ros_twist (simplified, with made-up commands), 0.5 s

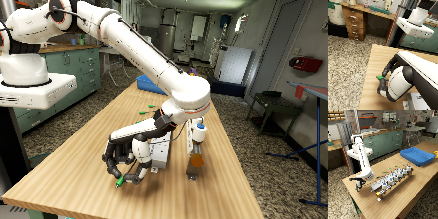R 529 -405 54, -11 -30 -95, -87 49 -6, 0, tips 25 50 155, 26 80 157, 9 64 89, -14 61 80, -31 59 72. Base. Camera 577 -721 421, 12 90 -42, 99 -7 12

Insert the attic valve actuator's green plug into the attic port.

twist: {linear: {x: 0.050, y: 0.117, z: 0.051}, angular: {x: 0.76, y: -0.79, z: -0.33}}
gripper: {position: 0.000}
thumb: {thumb_x: 0.000, thumb_y: 0.000, thumb_z: 0.000}
index: {index_x: 0.000, index_y: 0.000, index_z: 0.000}
middle: {middle_x: 0.000, middle_y: 0.000, middle_z: 0.000}
ring: {ring_x: 0.000, ring_y: 0.000, ring_z: 0.000}
little: {little_x: 0.000, little_y: 0.000, little_z: 0.000}
cmd_vel: {linear: {x: 0.000, y: 0.000}, angular: {z: 0.000}}
